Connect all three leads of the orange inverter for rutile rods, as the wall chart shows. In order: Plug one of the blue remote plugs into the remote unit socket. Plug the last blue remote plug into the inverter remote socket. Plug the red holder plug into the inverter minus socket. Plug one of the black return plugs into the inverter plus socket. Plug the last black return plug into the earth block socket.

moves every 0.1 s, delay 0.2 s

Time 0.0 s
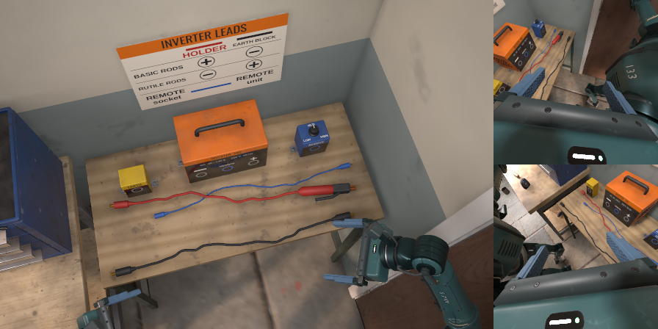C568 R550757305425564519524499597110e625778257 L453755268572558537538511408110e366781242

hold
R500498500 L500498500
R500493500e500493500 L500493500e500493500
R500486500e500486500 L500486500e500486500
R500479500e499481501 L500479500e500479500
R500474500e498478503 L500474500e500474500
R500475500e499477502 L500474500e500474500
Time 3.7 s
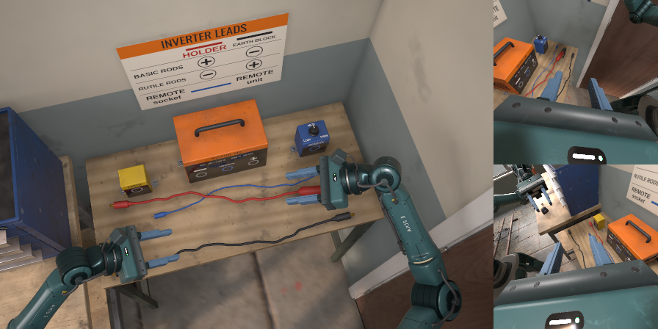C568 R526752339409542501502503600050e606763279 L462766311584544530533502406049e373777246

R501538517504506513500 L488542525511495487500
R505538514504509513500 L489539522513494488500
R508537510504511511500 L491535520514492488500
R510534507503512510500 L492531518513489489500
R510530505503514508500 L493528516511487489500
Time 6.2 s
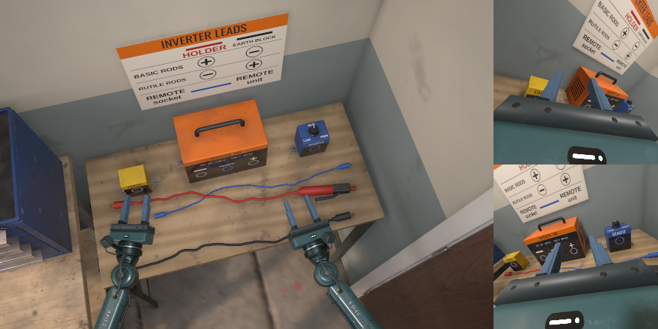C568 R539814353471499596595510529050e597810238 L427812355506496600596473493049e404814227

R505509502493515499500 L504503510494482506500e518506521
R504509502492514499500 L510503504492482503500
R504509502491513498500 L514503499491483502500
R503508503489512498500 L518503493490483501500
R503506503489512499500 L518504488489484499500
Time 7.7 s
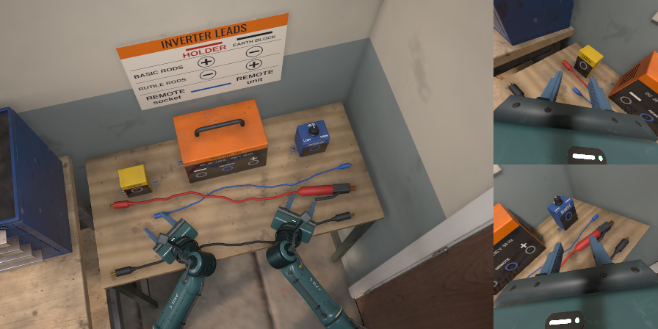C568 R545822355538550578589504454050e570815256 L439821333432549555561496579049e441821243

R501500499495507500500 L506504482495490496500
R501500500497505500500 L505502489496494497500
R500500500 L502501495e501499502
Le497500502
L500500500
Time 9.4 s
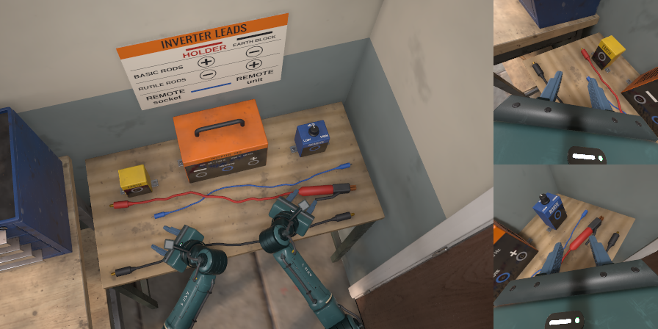C568 R547822359546557568583500444050e565813263 L444823328429558540549500587049e447820246

B548472500
B543475500
B533481500
B520489500
hold
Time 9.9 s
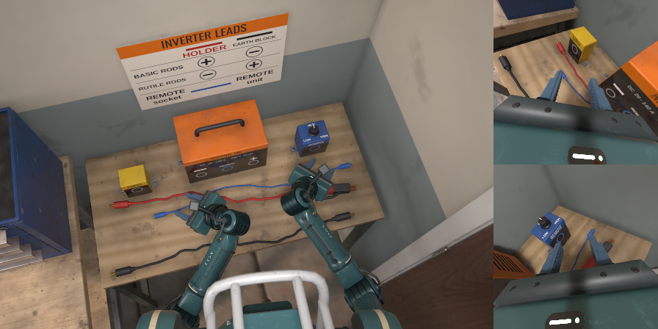C568 R561822383545557568583500444050e579813286 L458823353429558540549500587049e460820270

hold
hold
hold
hold
hold
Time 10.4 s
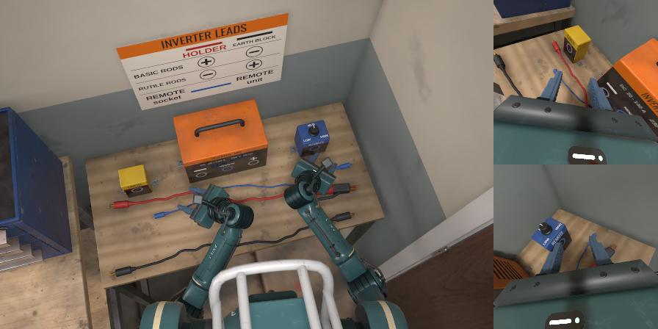C568 R563822386546557568583500444050e582813291 L459823355429558540549500587049e463820275

hold
R505506501499503501500 L491504498501499502500e500502492
R511514502498507502500 L481510496501498503500e500504485
R517521503497510502500 L474520495501494503500e497504486
R520526504496512503500 L471527497501489502500
R521529506495513504500 L472532499500486500500
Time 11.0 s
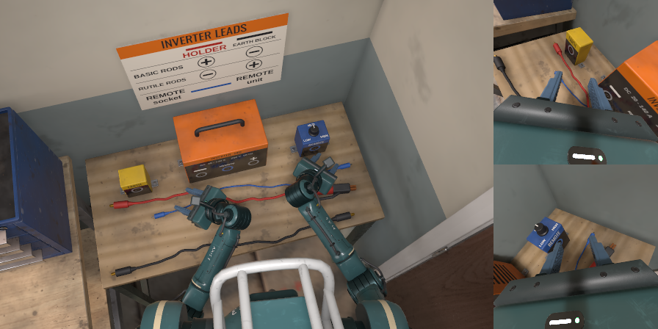C568 R565825386548559565580500441050e581813292 L456825355427556539548500588049e463821272

R520529508495513505500 L475532501500485499500
R518528509496512504500 L481528500500486498500
R515525510497511504500 L486523498500488497500
R511519508498508503500 L492517497500491497500
R507511505498505502500 L497511497499494498500
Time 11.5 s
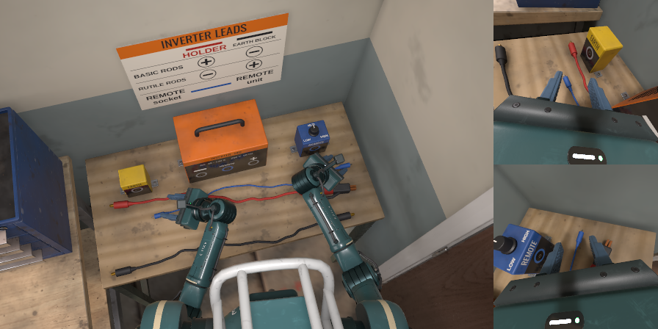C568 R576841390557568546563500423050e576810298 L442841354419555519523500597049e463821273

R504505503
R501502502 L500501499500499500500
R500501500500500501500
hold
R500500500500500500500
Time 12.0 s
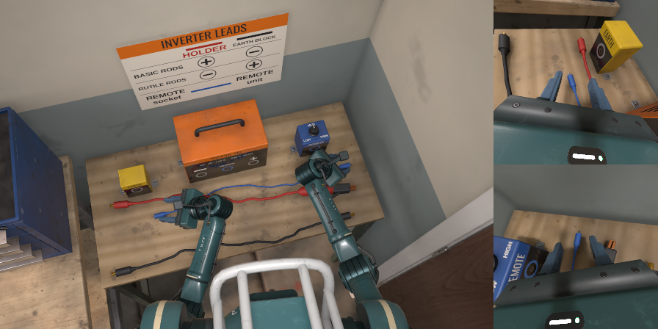C568 R579846393558570541558500419050e575808300 L440845353419557513516500599049e464821275

hold
R500501500 L499501500
R502503502 L497504501
R505507504500500500483 L495507501500500500487
R508512506500501500500 L491512501
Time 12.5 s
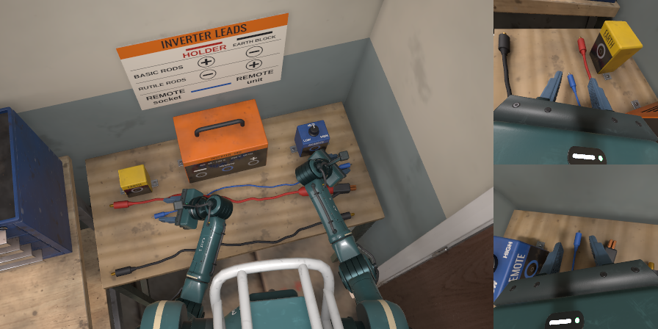C568 R579846393558571541558500419050e575808300 L440846353419557513516500599049e464821274

R510517508 L488518501
R510519508 L488522502500499499500
R508520507 L491522502
R505517504 L494518501500500500500
R502513502 L497513500
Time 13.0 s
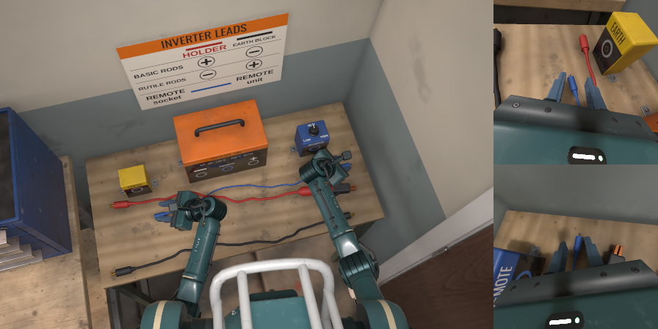C568 R584854396558571540557500418033e575806303 L435854354419558512515500599036e461821275

R501509501 L499508500
R501505500 L500505500
R500502500
hold
hold
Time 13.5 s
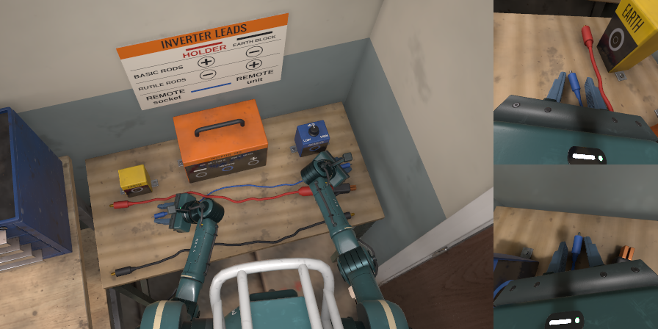C568 R585859397558571541557500418033e574805304 L434860354419557512515500599036e461821275

R500500500500500500467 L500500500500500500463
hold
hold
hold
hold
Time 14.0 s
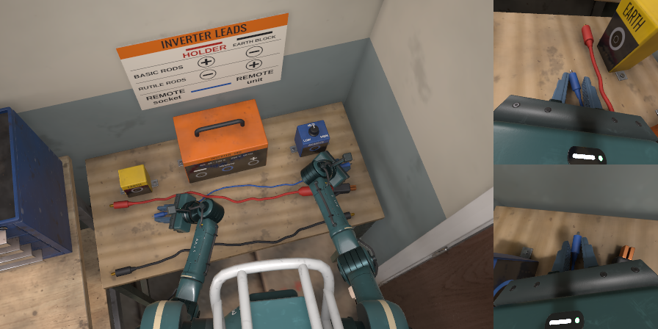C568 R585859397558571541557500418015e574805304 L434860354419557513515500599017e461821275

hold
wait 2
R500496500 L501496500
R500490499500500499500 L502490500500501500500
R500480498500499499500 L502481500
R499471498499498499500 L503473499500502500500
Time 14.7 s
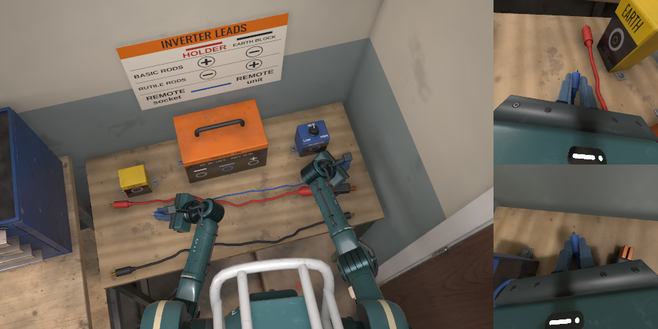C568 R585858397558571541557500418015e574805304 L434859354419557513516500599014e461821275

R499463498499497499500 L505465500500503500500
R498457498499495498500 L507459500500504501500
R497453497499494497500 L509455501500505501500
R495453498499492496500 L511455503500507500500e509499502
R494456499499490495500 L514456506500508500500e516498503
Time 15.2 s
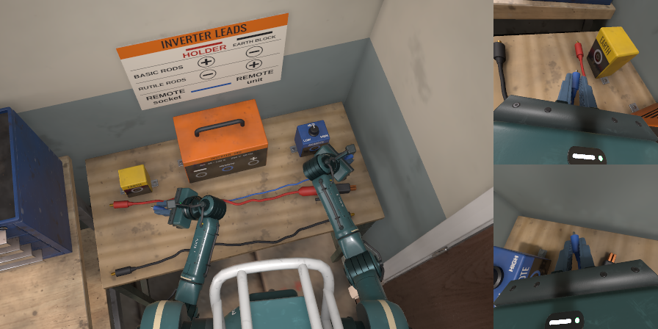C568 R584840396557570543562498422015e579807302 L437841354420557517521500598014e460821273

R493462500498488495500 L517460507500510501500e513498505
R492471500498487495500 L520467509500512501500
R491480499498485494500 L523475510500514500500
R490488498497484493500 L526483511500516500500
R490492498497484493500 L529490511500517500500
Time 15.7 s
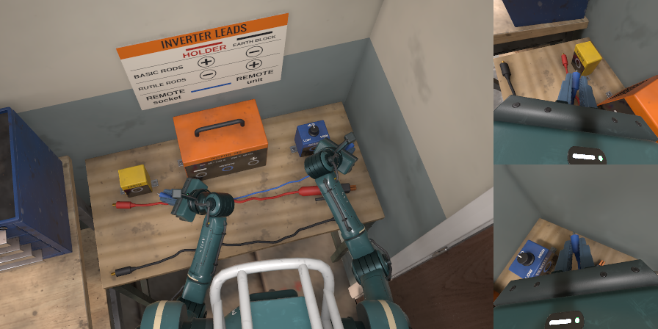C568 R579819395552566554578488439015e585806302 L447820358425558533541500591014e466820276

R490496498498484494500e509503493 L530495510500517500500
R490498497498484494500 L530497510500517500500
R490500496497484493500 L530499510500518500500
R490501496497483493500 L530502509500518500500
R489507496497483494500 L530507509500517500500
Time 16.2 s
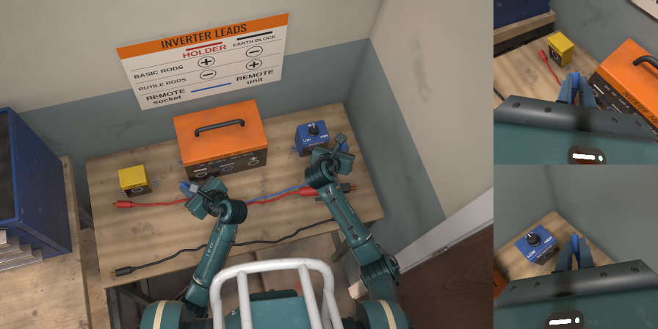C568 R574817394543562566590475465015e591807299 L463817364439558555567500574014e466820275

R489512497498483494500 L530512510501517500500
R489519497498484494500 L530520510500517500500
R489525497497484493500 L530528510500517500500
R489531497497484493500 L529533510500517499500
R490535498498484494500 L527536509500516499500
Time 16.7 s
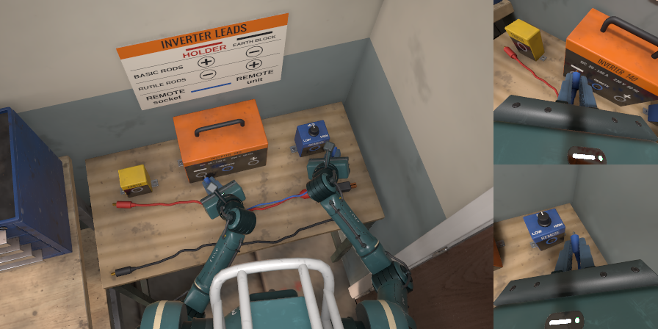C568 R568824392529561573592462495015e598808294 L479825369459557571587501549014e463821271

R490538499498486495500e504504490 L523538509500513499500
R491538501498488496500e500504493 L518537509500511500500
R492533503498491497500 L512531509500508500500
R494526504499494498500 L508523508500506500500
R496515504500496499500 L505514507
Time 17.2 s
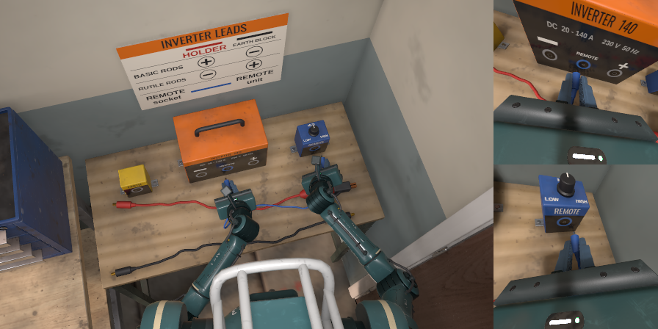C568 R564842392517562577587454517015e600809290 L489842373476557578596501529014e459822270

R498507503500498499500 L502507505
R499502502 L501502502500501499500
R499501501
L499500500500500500500
hold
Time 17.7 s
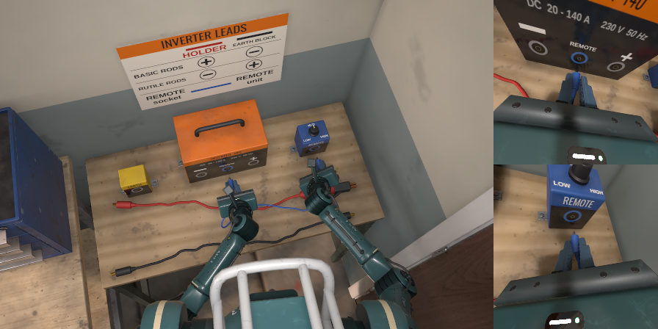C568 R562848394515562577585453521015e599809291 L491848376480558579597500525014e459821272

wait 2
R500499503 L500499502
R499499506 L499499505
R498499509 L498500509
R498499512 L497501512
R498499514 L497501514
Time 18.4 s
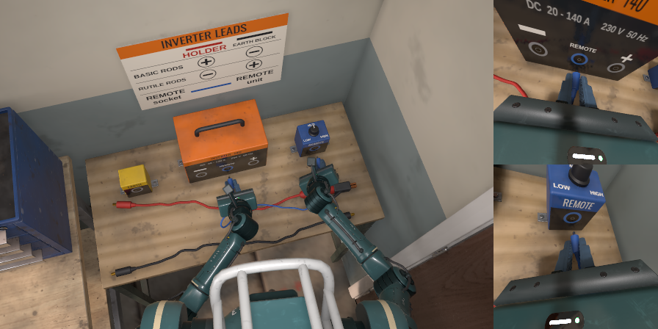C568 R562848395515562577586453521015e597809293 L491848377480558579597500525014e458821273

R498499515 L497500514
R497499514 L497500513
R497500512 L497499512e503498508
R497500512 L495499513e503497508
R497500515 L495499515e502496510
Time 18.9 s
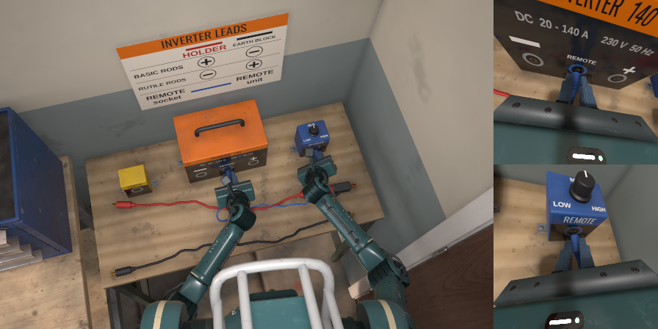C568 R560847402515562577586453522015e593807298 L490848384480558579597500525014e459819278

R496500518 L494499517e500496511
R497500517 L495499517e500497510
R496500519502499501500 L494499519
hold
R497500515 L495499514
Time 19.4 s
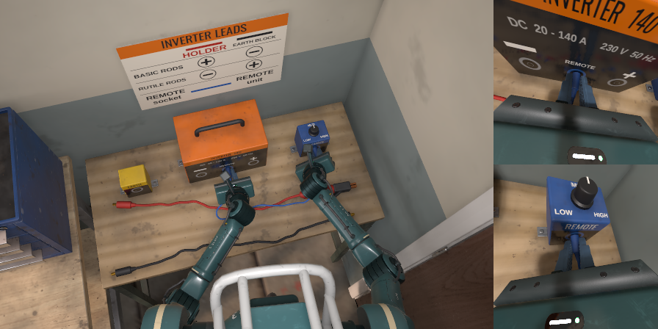C568 R560847404516563576586453521015e591806300 L489848385480559578597500525014e460819280

R499500509 L497499508
R500500503 L498499503
R501500499 L499499498
R501499499 L499499498
R500499499
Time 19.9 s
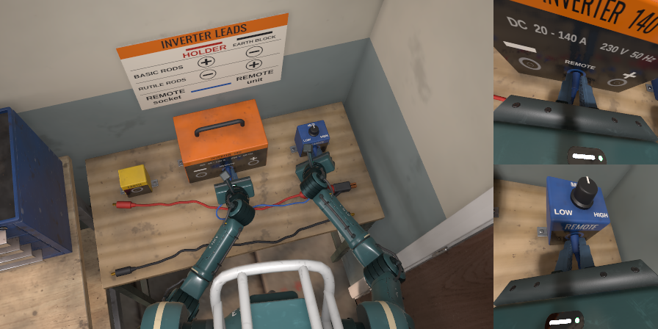C568 R560847404516563576586453521015e592806299 L489848386480559578597500525014e460819280

hold
hold
R500499499500500500510 L499499498500500501510
hold
hold
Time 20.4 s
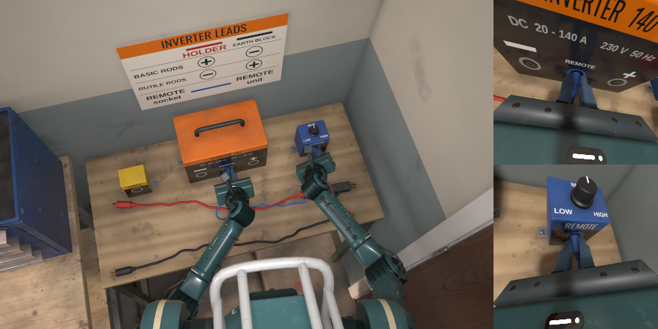C568 R560847404515563577586453521016e593806299 L489848385480558579597500524020e459819279

hold
R500499499 L500499499
R499497497 L501496497500499500500
R498492493501502501526 L501492495500498500526
R497488488501504501500 L500487492500498500500
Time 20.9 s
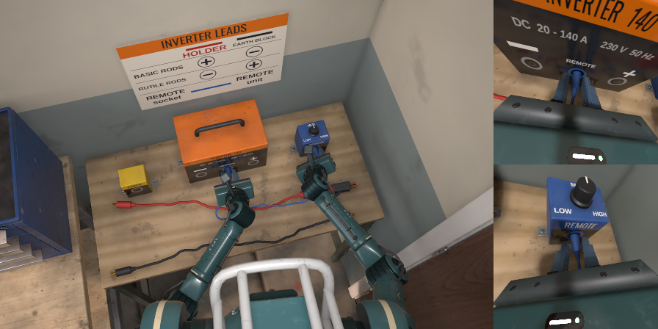C568 R560847403515562577586453521025e593806298 L489847384479558579597501525024e459820278

R498485484502506502500 L494485489500496500500
R500485480503508503500e500509486 L487484487500492500500
R504487478504511504500 L477487487500489500500
R507491476504514506500 L468490488500486500500
R509494476505515506500 L462495489500484500500
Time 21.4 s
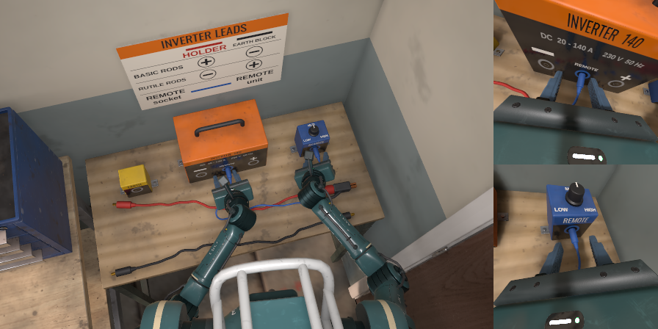C568 R560839394522560577590457508051e594810292 L484840379471558576593500536050e459821275

R510496476505516506500 L459496489501483500500e500502492
R510498475505516506500 L458498488500482500500
R510500475505516507500 L458500487500482500500
R510502474505516507500 L458501488500482500500
R510502475504516506500 L458503488500483500500
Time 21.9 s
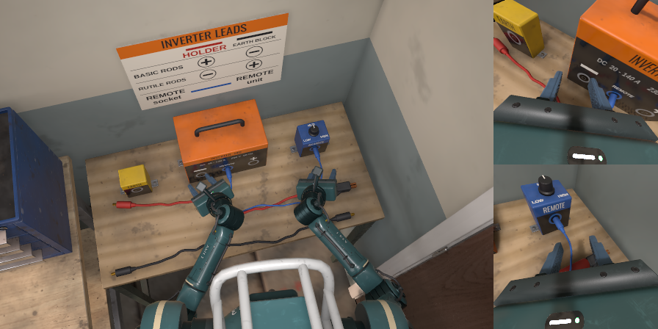C568 R565838380537557574592469478051e593815282 L462838372449558564578500563050e458821271

R510502475504516506500 L458504487500483500500
R510503474505516506500 L458504487500482501500
R510505474505516506500 L459505487500482501500
R510506475505516506500 L460506487500483500500
R509507476505516506500 L460508487500483500500
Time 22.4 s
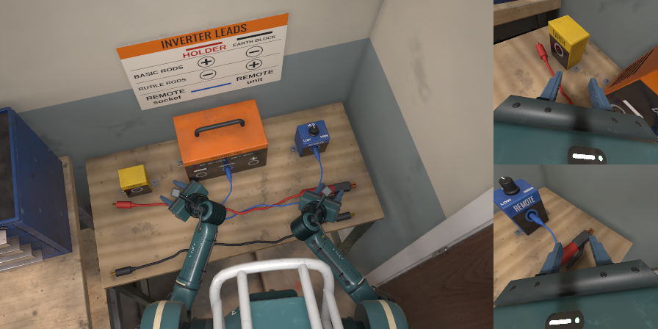C568 R570839366551556566585483450051e590819272 L440840366431557544554500584050e456821271

R509509476505516506500 L461509488500483500500
R509509477504515506500 L464509488500484500500
R508509480504514505500 L469508489500486500500
R505507484503511504500 L476507492500489500500
R503505490502507502500 L485505495500493500500
